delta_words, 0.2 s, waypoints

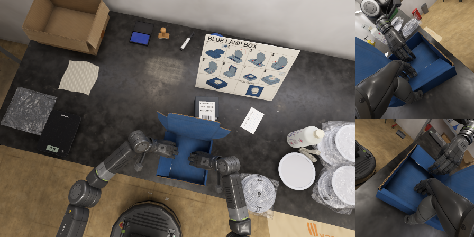R 119 1093 23, 8 100 1, -97 8 22, 77, tips 15 1 124, 21 92 125, 4 94 125, -13 94 122, -27 95 107. L -55 1063 72, 0 100 0, -98 0 20, 45, tips 15 -17 124, 22 -75 125, 4 -78 126, -12 -75 122, -27 -76 109. Base. Camera 1113, 0 97 23, 100 0 0

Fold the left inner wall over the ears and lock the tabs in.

R left 1 down 12 near 1 tipnear 1 tipright 2 open 6t501501500i500501500m497514501r500500500l499500500 L left 3 down 13 away 7 tipleft 1 close 4t500496500i499502500m500502500r500503500l500501500
